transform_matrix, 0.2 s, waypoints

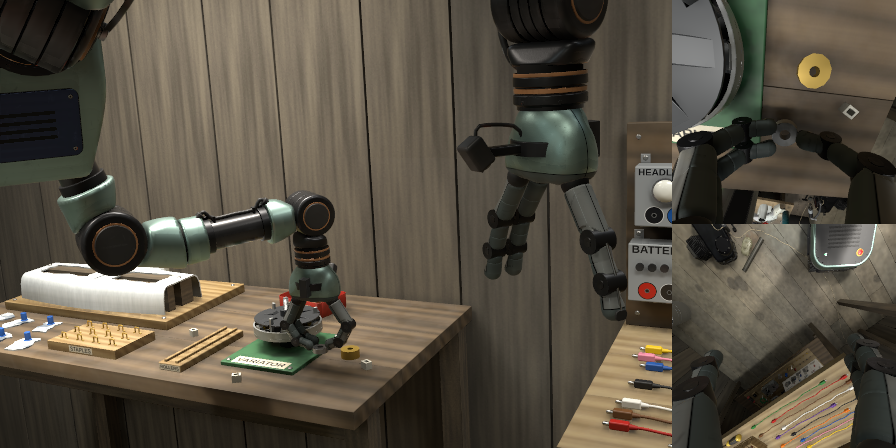R 447 -432 1121, 0 0 -100, 0 100 0, 126, tips 0 -75 146, 12 74 147, -12 74 147. L 478 241 836, 0 0 -100, 67 -74 0, 17, tips 0 20 130, 12 -15 132, -12 -15 131. Base. Camera 28 -981 1323, 37 91 -21, 92 -39 -7
right matrix: -1.000 0.000 -0.002 0.447 0.000 1.000 0.002 -0.432 0.002 0.002 -1.000 1.121; gripper: 0.126; thumb: 0.000 -0.075 0.146; index: 0.012 0.074 0.147; middle: -0.012 0.074 0.147
left matrix: 0.742 0.670 0.004 0.478 0.670 -0.742 0.000 0.241 0.003 0.003 -1.000 0.836; gripper: 0.017; thumb: 0.000 0.020 0.130; index: 0.012 -0.015 0.132; middle: -0.012 -0.015 0.131
base: 0.000 0.000 0.000

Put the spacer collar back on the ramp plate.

right matrix: -1.000 0.000 -0.001 0.447 0.000 1.000 0.001 -0.432 0.001 0.001 -1.000 1.121
left matrix: 0.742 0.670 0.003 0.477 0.670 -0.742 0.000 0.260 0.002 0.002 -1.000 0.872; gripper: 0.003; thumb: 0.000 0.011 0.126; index: 0.012 -0.007 0.128; middle: -0.012 -0.008 0.128
